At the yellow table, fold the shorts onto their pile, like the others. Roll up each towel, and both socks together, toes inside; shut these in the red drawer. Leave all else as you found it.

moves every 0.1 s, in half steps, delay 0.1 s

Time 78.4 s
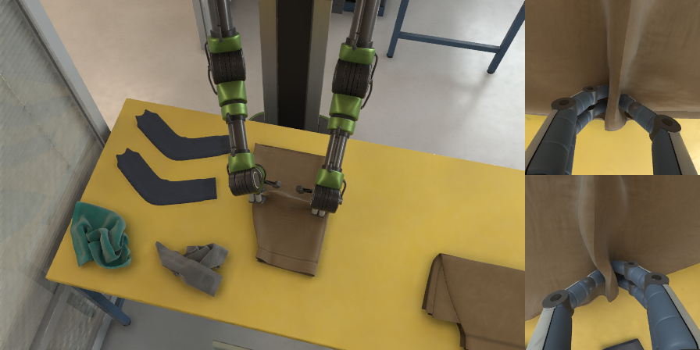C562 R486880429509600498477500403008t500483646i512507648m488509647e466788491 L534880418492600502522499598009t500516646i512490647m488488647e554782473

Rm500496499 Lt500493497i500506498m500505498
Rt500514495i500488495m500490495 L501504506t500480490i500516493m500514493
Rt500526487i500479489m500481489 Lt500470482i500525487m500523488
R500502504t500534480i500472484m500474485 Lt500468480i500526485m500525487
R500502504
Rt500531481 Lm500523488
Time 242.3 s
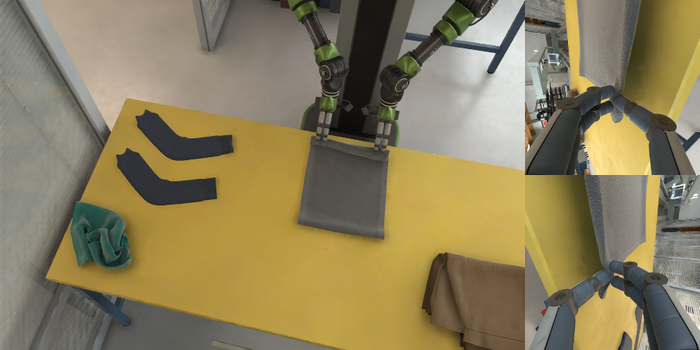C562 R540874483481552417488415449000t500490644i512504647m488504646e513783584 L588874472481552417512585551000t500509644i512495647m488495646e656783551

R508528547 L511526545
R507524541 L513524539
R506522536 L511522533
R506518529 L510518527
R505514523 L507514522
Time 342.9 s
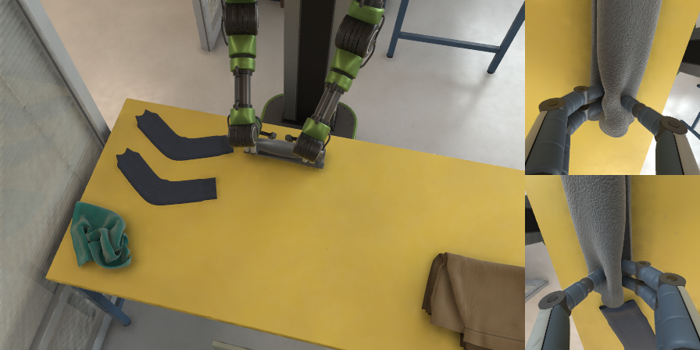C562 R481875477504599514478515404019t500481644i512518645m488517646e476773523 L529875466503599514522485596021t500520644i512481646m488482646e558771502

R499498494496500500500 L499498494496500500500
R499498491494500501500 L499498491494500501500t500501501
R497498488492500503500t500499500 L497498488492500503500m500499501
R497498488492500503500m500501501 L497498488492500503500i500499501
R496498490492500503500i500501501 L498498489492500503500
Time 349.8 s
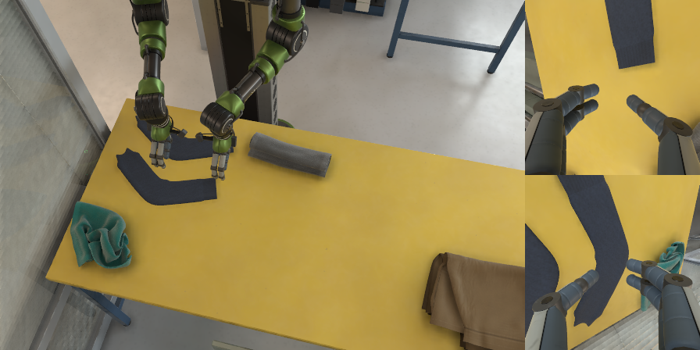C562 R408855451490588454480453414036t500473646i512526647m488526647e404787547 L456855439489588455520547586036t500527646i512474647m488474647e510787519

hold
hold
R498498501t500501500i500499500m500499500
R496490498497502499500t500502500i500498500m500498500 L504492502498500501500
R490482492496504498500t500507498i500494498m500494498 L507484503494500501500
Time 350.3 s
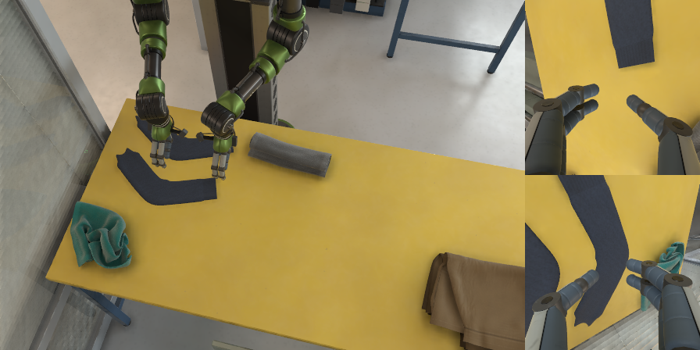C562 R408855451490588454480453414036t500473646i512526647m488526647e404787547 L457855440489588455520547586036t500527646i512474647m488474647e510787519

R485470483493506497500t500501500i500499500m500499500 L511474503491500501500
R478458476492508495500t500507498i500495499m500495499 L514464503488500503500
R469446465490510495500t500501501i500498501m500499501 L520454502486500504500
R460436459487514494500t500504499i500497499m500497499 L524446501482500504500
R454432453486516492500t500498501i500501500m500501500 L527440502480500505500
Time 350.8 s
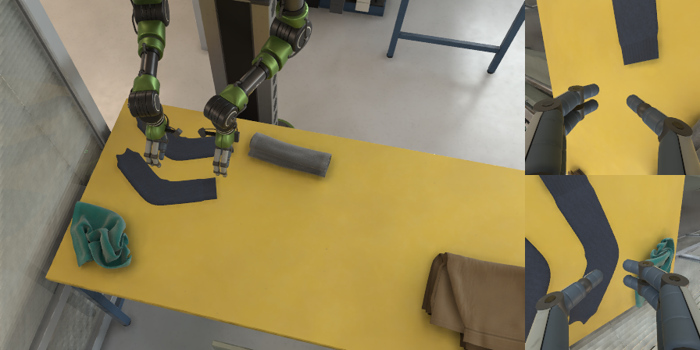C562 R405848447490587451475450417024t500479644i512521646m488521646e404787546 L459849440488585449519552583036t500527646i512474647m488474647e513787523

R452432450487516491500i500500501 L530438503477500505500
R450434446487518491500t500498501i500501501m500501501 L533438503477500505500
R449438445489518490500 L534438502479500504500
R447444441490520492500 L536438501480500505500
R446450440493520493500 L537440503480500505500
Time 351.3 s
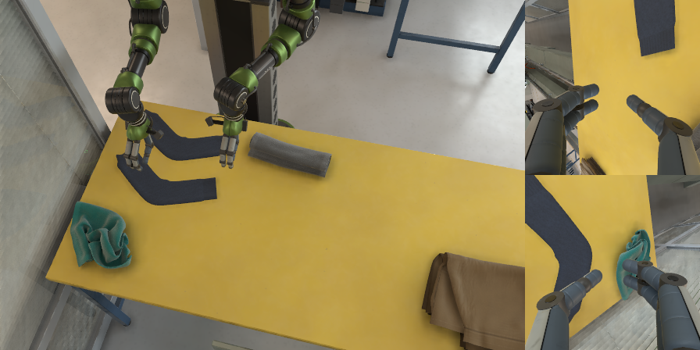C562 R395835435489582444462445426026t500478645i512521647m488521647e403786539 L465836439485576437518565574036t500527646i512474647m488474647e519786533

R445456438494520494500 L537440503480500505500
R444462436496520493500 L537442503482500504500
R442466437497520492500 L540442503482498504500
R441466436498522489500 L542444502482500504500
R440468434500522488500 L544444503480500503500
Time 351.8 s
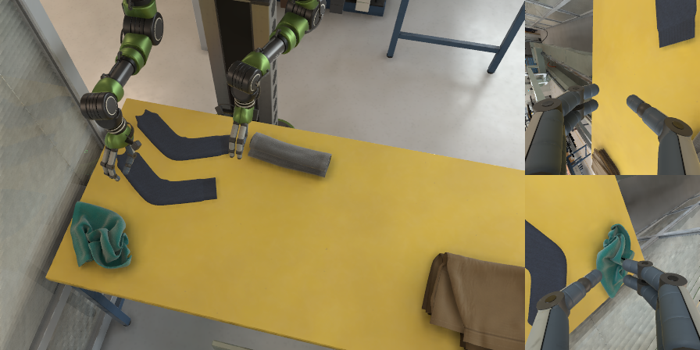C562 R382825420486581443447445435026t500478646i512521647m488521647e398784522 L473823439482565426515576564036t500527646i512474647m488474647e525783544

R436470431499522487500 L546446502482500504500
R435472430499522487500 L547446504483498503500
R435474430499522484500 L549448503483498503500
R435478430499520484500 L549450503483500503500
R436482431501520483500 L549454503485500502500
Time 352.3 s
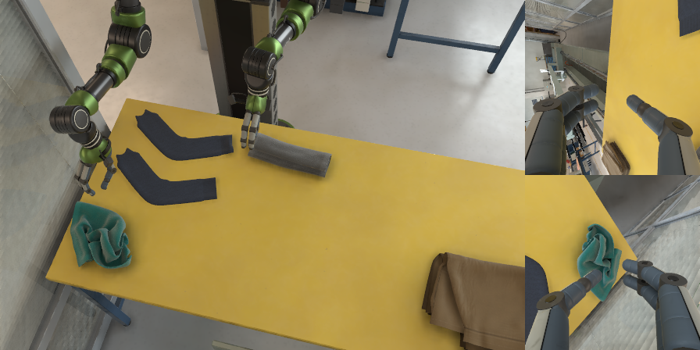C562 R369820405485583446432452444026t500478646i512521647m488521647e390777505 L483811440481555419513583554036t500527646i512474647m488474647e525779555

R443486439500518486500 L544458503488500503500
R450490446500516486500 L538464504488500503500
R460494459501512490500 L531474504
R472494470500508493500 L524480504494500501500
R483496485500506496500 L515488502496498500500
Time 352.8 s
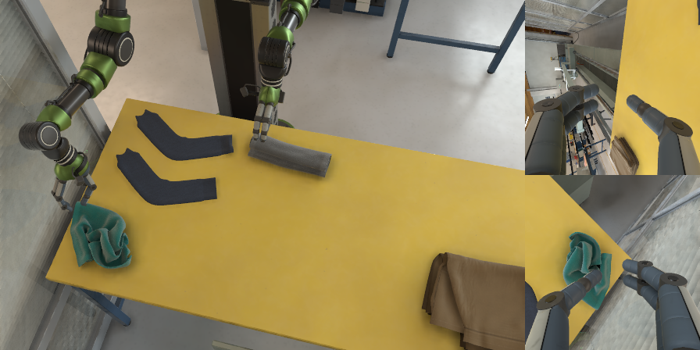C562 R359818394488585448422459452026t500478646i512521647m488521647e384769495 L491804440480549415511587547036t500527646i512474647m488474647e522777561

hold
hold
hold
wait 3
R501504502e499504498 L501504502e498508497
R501516502e499516498 L501516502e498518497
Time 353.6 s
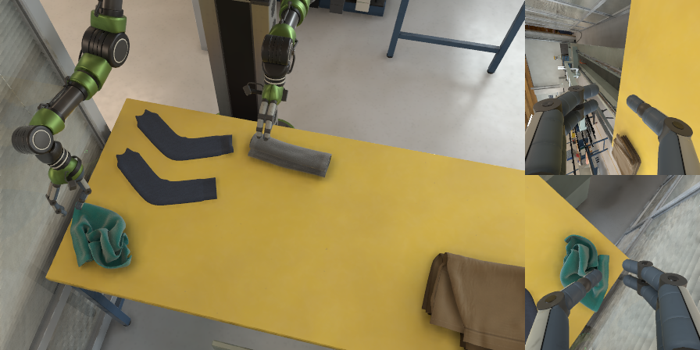C562 R357817391488585448420461454026t500478646i512521647m488521647e382767492 L493803440480547414511588546036t500527646i512474647m488474647e521776563

R501530502e499530498 L501530502e498534497
R501544502e499542498 L501546502e499546498
R501556502e499550498 L501558502e500552500
R501562502e499552498 L501564502e498554501
R501560502e499552498 L501560502e500554500
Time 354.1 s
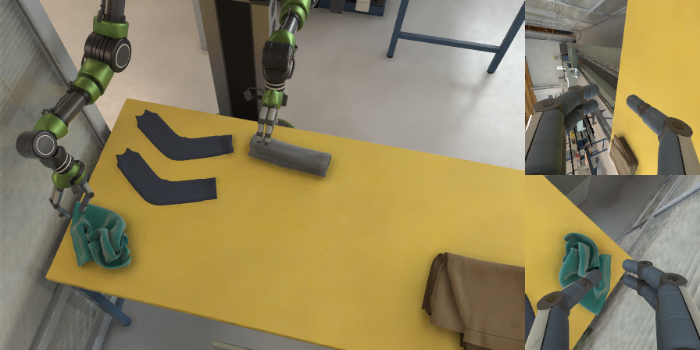C562 R357825391488585448420461454026t500478646i512521647m488521647e382773492 L493810440480547414511588546036t500527646i512474647m488474647e521783563

R501554502e499552498 L501554502e499554498
R502552503e499552498 L502552503e499554498
R502552503e499552498 L501552502e499554498
R501550502e499552498 L501550502e499554498
R501550502e499552498 L499552503e499554498
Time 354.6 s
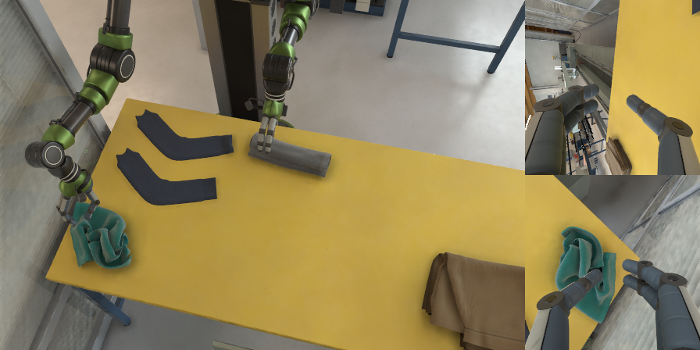C562 R357837391488585449420461454026t500478646i512521647m488521647e382785492 L493822440480547414511588546036t500527646i512474647m488474647e521794563

R501550502e499552498 L499552503e499554498
R501550502e499552498 L501552502e499554498
R501552502e499552498 L501552502e499554498
R501550502e499552498 L501552502e499554498
R501550502e499552498 L501552502e499554498
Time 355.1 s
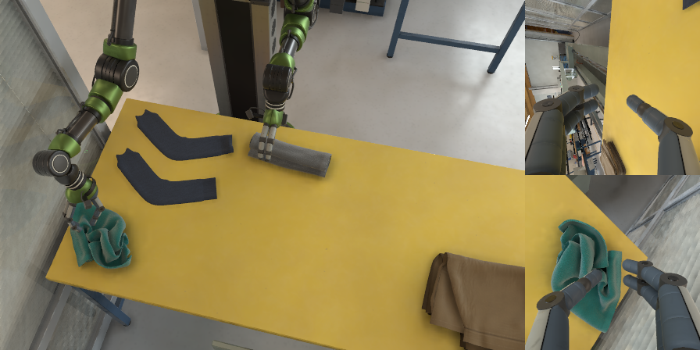C562 R357848391488585448420461454026t500478646i512521647m488521647e382796492 L493833440480547414511588546036t500527646i512474647m488474647e521805563

R501550502e499552498 L501550502e499554498
R501546502e499552498 L501548502e498554497
R501538502e499552498 L501538502e498556497
R501524502e499538498 L501526502e498542497
hold
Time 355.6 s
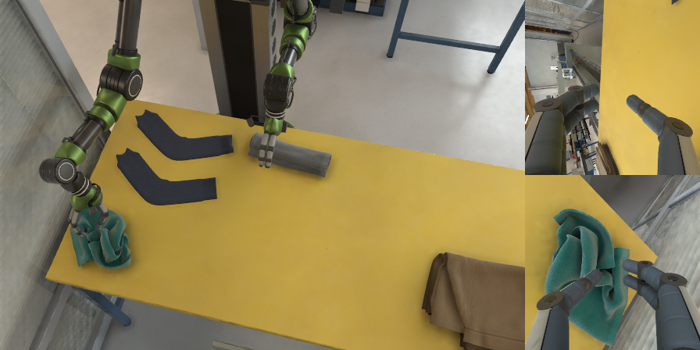C562 R357858391488585448420461454026t500478646i512521647m488521647e382807492 L493843440480547414511588546036t500527646i512474647m488474647e521816563

hold
hold
hold
R499504503501504497500t500498500i500502500m500502500
R500506500499508494500
R498510497498516489500
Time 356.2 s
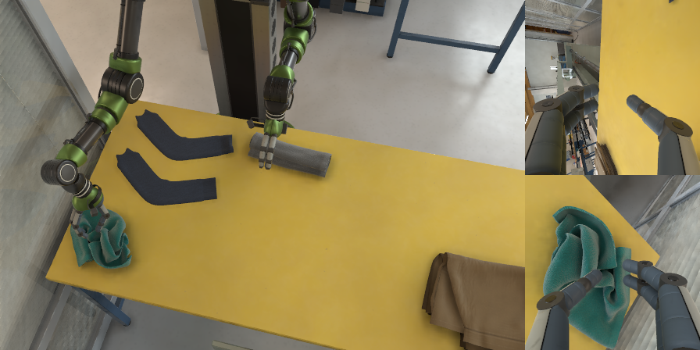C562 R357860391488585449420461454027t500477646i512522647m488521647e382809492 L493845440480547414511588546036t500527646i512474647m488474647e521819563

R497512495499522487500
R497514495499528484500
R495516496498530482500
R495516496497530483500
R497516495497528483500
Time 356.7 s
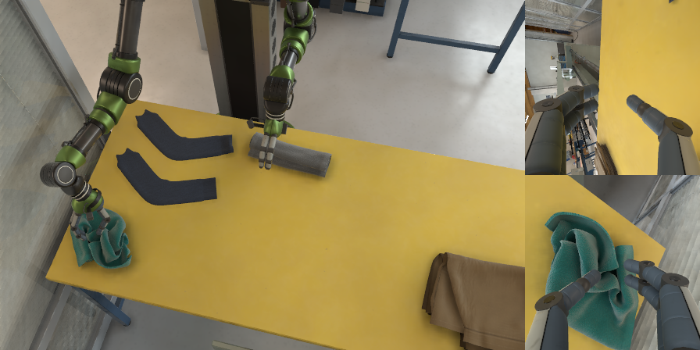C562 R356863390488586450409470470030t500476646i512523647m488523647e381809492 L493845440480547414511588546036t500527646i512474647m488474647e521819562

R497516495497528483500
R497516495498528482500
R498514497498524485500
R498510497498518489500
R500506500499512494500
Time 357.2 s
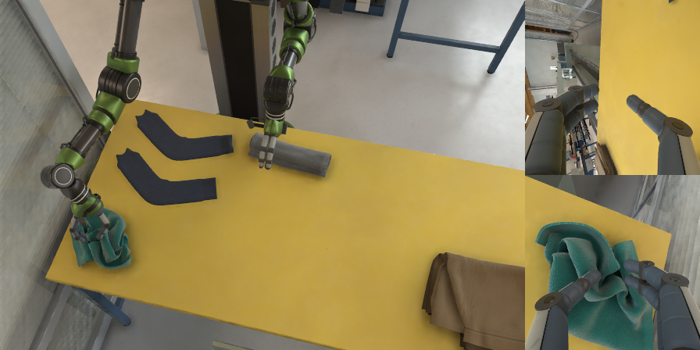C562 R355866389489587451403480487030t500476646i512523647m488523647e380809492 L493845440480547414511588546036t500527646i512474647m488474647e521819562

hold
hold
hold
R501500497501496502500
R499502491502492503500
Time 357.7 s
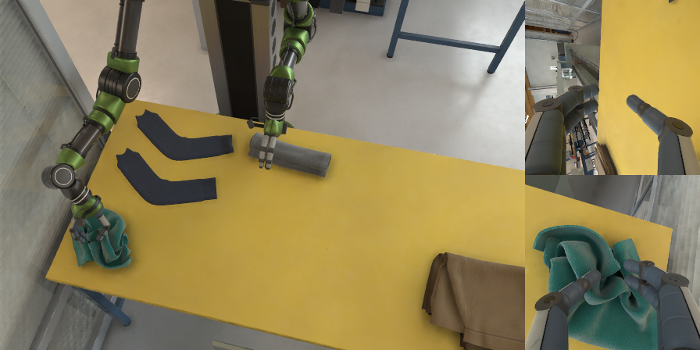C562 R355867389488587451402483492030t500476646i512523647m488523647e380809493 L493845440480547414511588546036t500527646i512474647m488474647e521819562

R498506482503488505500
R498510478503484508500
R498514478503484508500
R499516479503486508500
R498518482
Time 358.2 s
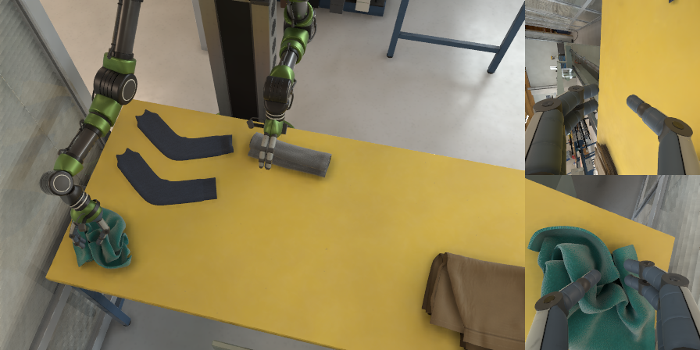C562 R355869385489587452403479484030t500476646i512523647m488523647e378804487 L493845440480547414511588546036t500527646i512474647m488474647e521819562

R499520484502496503500
R499522487
R499524491
R500522496
R501518497
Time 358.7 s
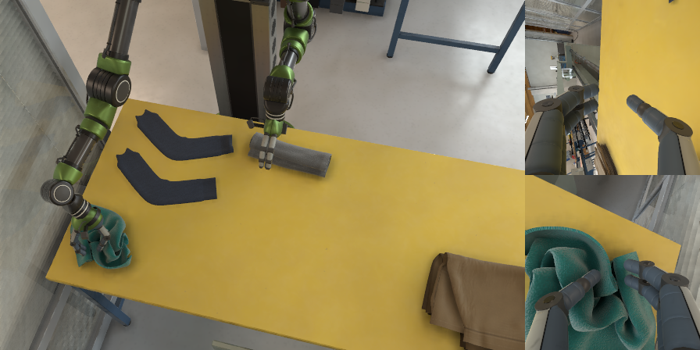C562 R354874381489587453405477480030t500476646i512523647m488523647e376797481 L493845440480547414511588546036t500527646i512474647m488474647e521819563

hold
hold
R501500502
hold
hold
